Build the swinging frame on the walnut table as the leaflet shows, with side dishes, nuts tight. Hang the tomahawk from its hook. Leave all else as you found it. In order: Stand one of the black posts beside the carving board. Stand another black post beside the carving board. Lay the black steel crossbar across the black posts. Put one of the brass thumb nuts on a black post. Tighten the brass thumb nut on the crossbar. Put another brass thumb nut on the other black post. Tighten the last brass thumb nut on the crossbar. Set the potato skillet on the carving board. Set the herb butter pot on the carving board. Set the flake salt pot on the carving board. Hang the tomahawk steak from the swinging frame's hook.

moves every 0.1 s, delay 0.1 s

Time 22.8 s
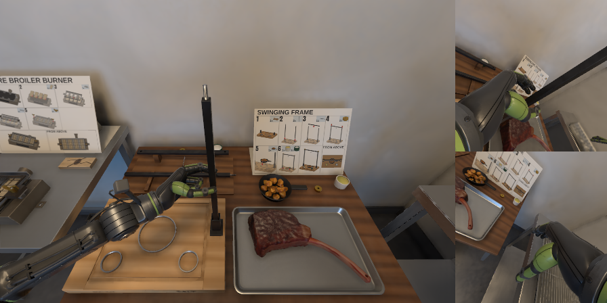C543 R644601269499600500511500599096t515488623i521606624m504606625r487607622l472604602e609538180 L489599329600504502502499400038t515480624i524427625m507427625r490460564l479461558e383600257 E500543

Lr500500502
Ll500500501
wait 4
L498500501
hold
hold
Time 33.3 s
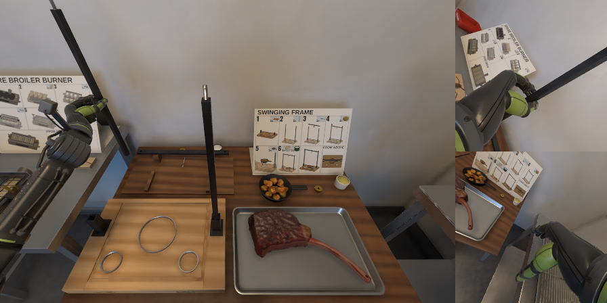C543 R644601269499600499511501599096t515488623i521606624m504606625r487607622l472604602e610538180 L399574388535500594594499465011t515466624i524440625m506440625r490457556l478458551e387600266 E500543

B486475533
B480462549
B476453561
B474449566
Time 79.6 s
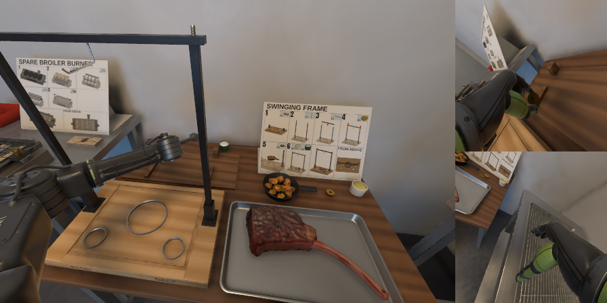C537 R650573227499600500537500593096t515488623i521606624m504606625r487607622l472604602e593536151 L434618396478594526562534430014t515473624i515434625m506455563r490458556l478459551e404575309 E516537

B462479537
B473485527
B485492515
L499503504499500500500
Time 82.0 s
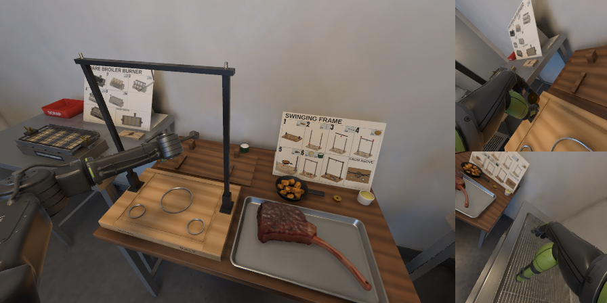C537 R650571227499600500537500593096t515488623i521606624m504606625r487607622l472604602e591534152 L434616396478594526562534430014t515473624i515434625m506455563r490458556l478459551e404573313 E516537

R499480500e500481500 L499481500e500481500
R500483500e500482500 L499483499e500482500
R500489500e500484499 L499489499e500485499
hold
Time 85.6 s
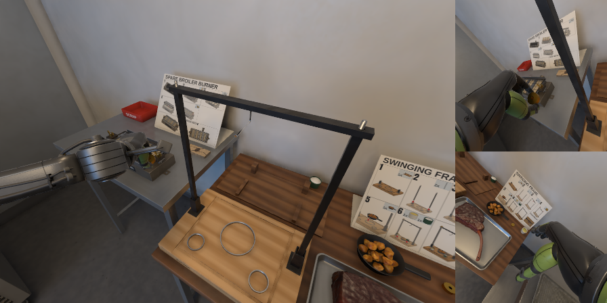C537 R650573227499600500537501593096t515488623i521606624m504606625r487607622l472604602e591536154 L442589360501592539526538411014t515473624i515434625m506455563r490458556l478459551e376561286 E516537

B516518522
B507508510
hold
hold
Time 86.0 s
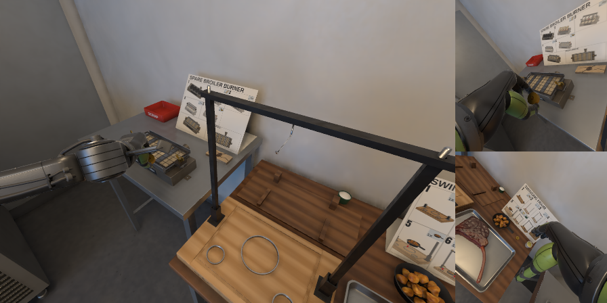C537 R650573226500600499537501593096t515488623i521606624m504606625r487607622l472604602e592536150 L442589360501592539526538411014t515473624i515434625m506455563r490458556l478459551e379561286 E516537

hold
hold
hold
hold
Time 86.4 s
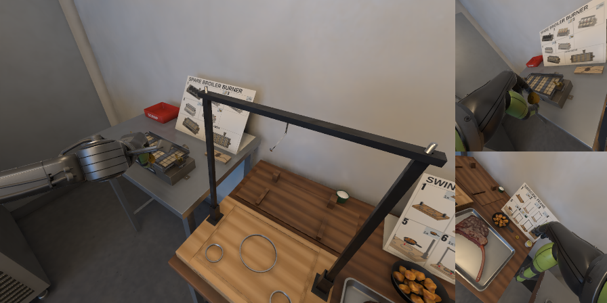C537 R650573227499600500537500593096t515488623i521606624m504606625r487607622l472604602e590536153 L442589361501592540526538411014t515473624i515434625m506455563r490458556l478459551e378561288 E516537

hold
hold
hold
L508479496498507500500
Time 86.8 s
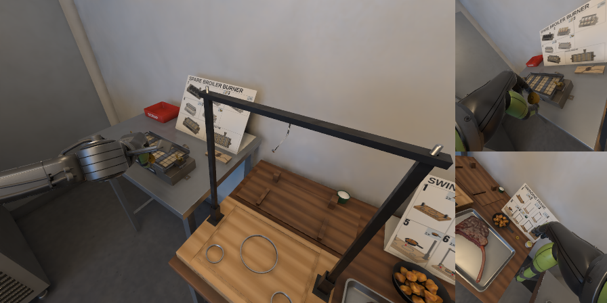C537 R650573227499600500537500593096t515488623i521606624m504606625r487607622l472604602e591536152 L442589361501592540526538411014t515473624i515434625m506455563r490458556l478459551e378561287 E516537

L515459492497514499500
L519450493496516499500
L520450497495516499500
L520449500495515500500
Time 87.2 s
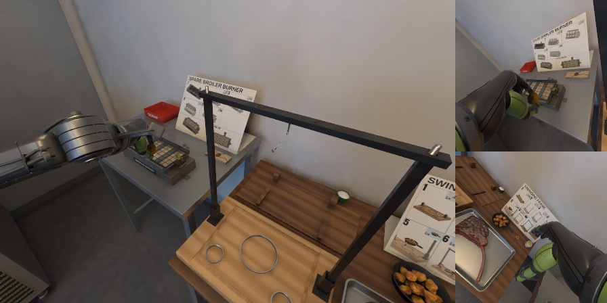C537 R650573227499600500537500593096t515488623i521606624m504606625r487607622l472604602e591536152 L449573358509594534509534406014t515473624i515434625m506455563r490458556l478459551e379557290 E516537

L519449502494515500500
L519449504494514500500i502511497r499499500
L518449504494513500500e525482530
L518449504494512501500e528476529
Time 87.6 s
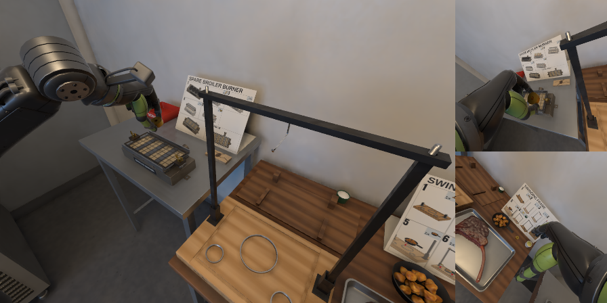C537 R650573227499600500537500593096t515488623i521606624m504606625r487607622l472604602e591536152 L457551358515596524489525404014t515473624i515434625m506455563r490457556l478459551e388552302 E516537

L519449504494512502500
L523451504493511503500
L527454504493510504500
L536463505494509506500e546460519
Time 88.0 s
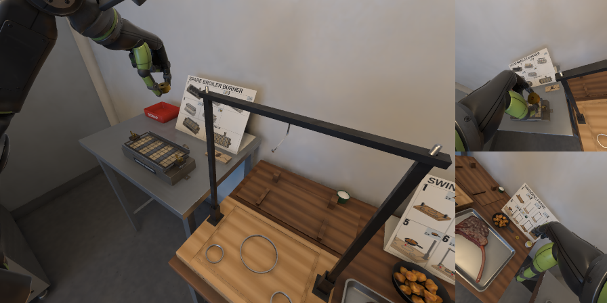C537 R650573227499600500537500593096t515488623i521606624m504606625r487607622l472604602e591536152 L468528359514599509469513406014t515473624i516434625m506455563r489457556l478459551e405539314 E516537

L544475505494508508500e546461513
L545496505495505509500e541475511
L540514505497502508500e532491510
L522522504499501505500
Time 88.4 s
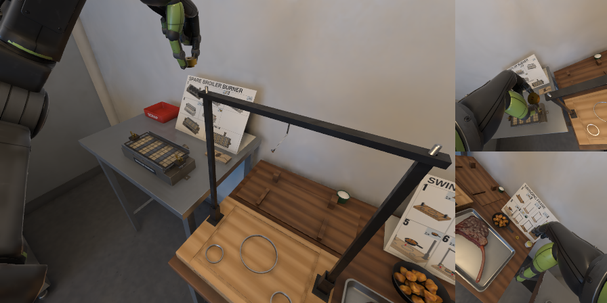C537 R650574227499600500537500593096t515488623i521606624m504606625r487607622l472604602e590536152 L484523360503600501460502408014t515473624i516434625m506455563r489457556l478459551e422528319 E516537

L505520502
L497511500
hold
hold
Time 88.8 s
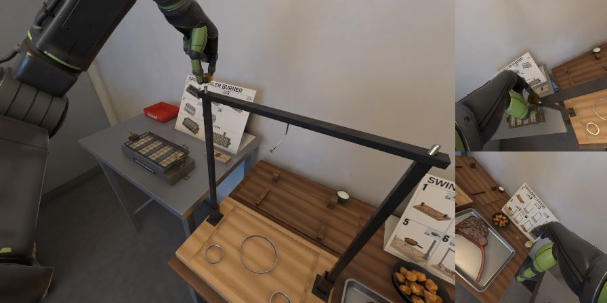C537 R649573227499600500537500593096t515488623i521606624m504606625r487607622l472604602e590536152 L488530361501600500460501408014t515473624i516434625m506454563r489457556l478459551e422531320 E516537

hold
hold
hold
L497499500
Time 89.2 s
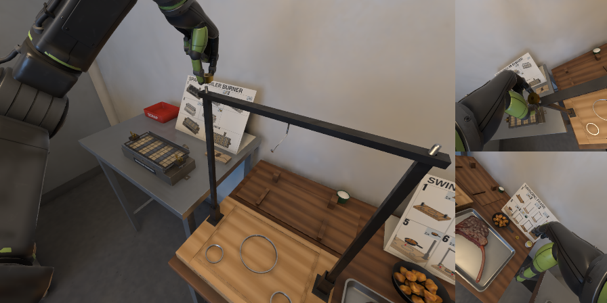C537 R650573227499600500537500593096t515488623i521606624m504606625r487607622l472604602e590536152 L488530361501600501460501408014t515473624i516434625m506454563r489457556l478459551e422531320 E516537

L496499500
hold
hold
hold
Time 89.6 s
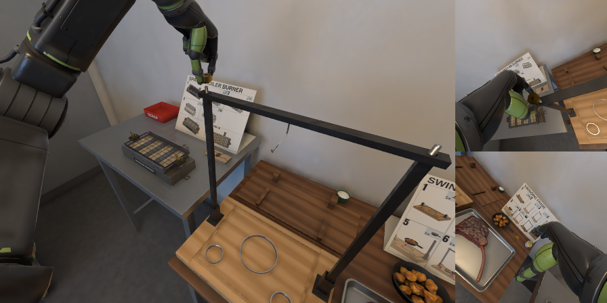C537 R650573227499600500537500593096t515488623i521606624m504606625r487607622l472604602e590536152 L487530361501600501460501408014t515473624i516434625m506454563r489457556l478459551e422531320 E516537

L499500500
L499502499500500499500
L498505499
L498506500500500499500
L498505500
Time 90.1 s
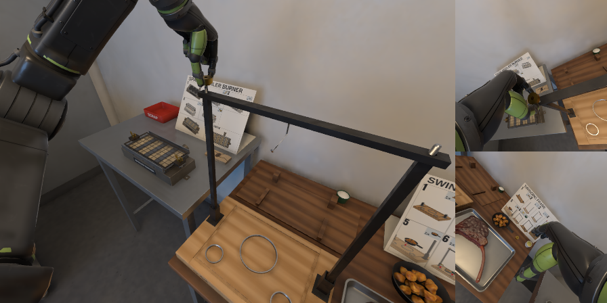C537 R650573227499600500537500593096t515488623i521606624m504606625r487607622l472604602e590536152 L487532361502600501460501408014t515473624i516434625m506454563r489457556l478459551e421532320 E516537

L499505500
L499505500
L499505500t502490498i501510497
L498504499
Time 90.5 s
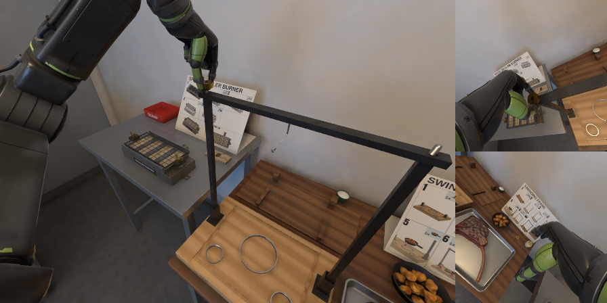C537 R650573227499600500537500593096t515488623i521606624m504606625r487607622l472604602e590536152 L488534361502600501460501408014t515473624i516434625m506454563r489457556l478459551e420534320 E516537

hold
L498499500
hold
hold
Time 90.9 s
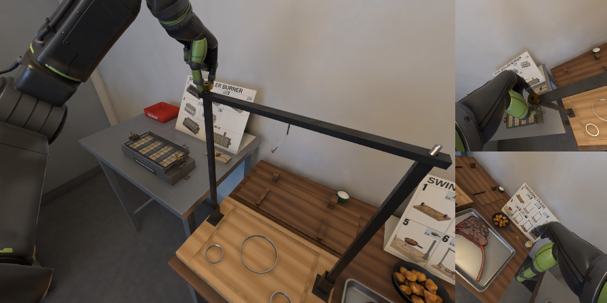C537 R650573227499600500537500593096t515488623i521606624m504606625r487607622l472604602e590536152 L487535361502600501460501408014t515474624i516434625m506454563r489457556l478459551e420534320 E516537

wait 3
Lt501490498
Lt500498499i500502499m500500501r500500501l500500501
Lt500505500i500495500m500500502r500501502l500501502
Lm500500503r500501503
Lt501503500i499497500m500500503l501501502
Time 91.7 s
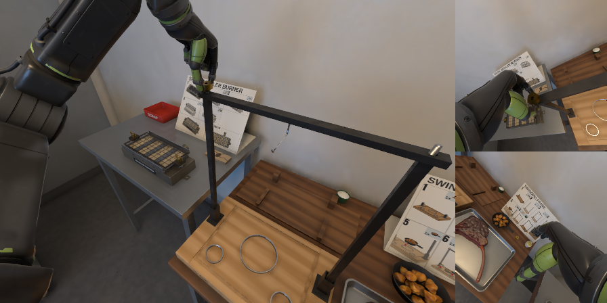C537 R650573227499600500537500593096t515488623i521606624m504606625r487607622l472604602e590536152 L487535361502600501460501408020t515477624i515431625m506455565r490458558l478459553e420534320 E516537

Lt502501500r500500502
Lm500500502l501500502
Lt501499500i500502500r500500501
Lt501494499i501506499r500500501
Lt500489499i501511499m500500501r500500501
Lt500487498i502513498
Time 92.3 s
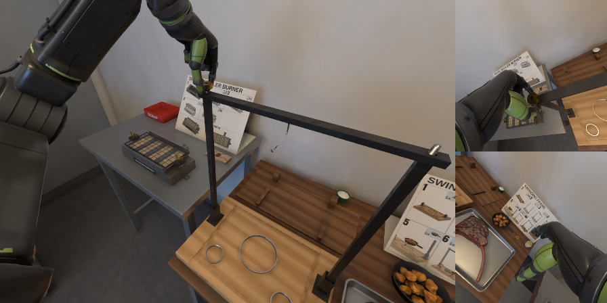C537 R650573227499600500537500593096t515488623i521606624m504606625r487607622l472604602e590536152 L487535361502600501460501408017t517475624i515432624m506455567r490458561l479460555e420534320 E516537

Lt497490498m500500501l500500501
Lt497490498m500500501r500500501
Lt496489498i504511497
Lt495488498i505512497
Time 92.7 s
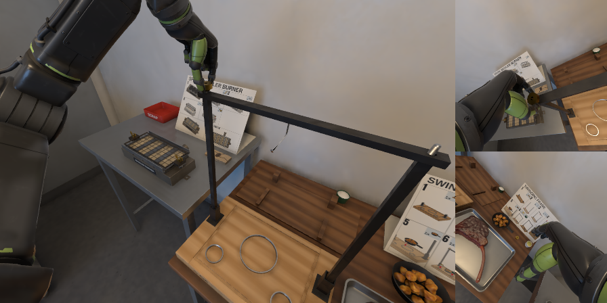C537 R650573227499600500537500593096t515488623i521606624m504606625r487607622l472604602e590536152 L487535361502600501460501408014t515473624i515434625m506455568r490458562l478460556e420534320 E516537

Lt494487498i506512497m500500501
Lt495486498i505513497
Lt497485498i504514497
Lt499486498i502514497
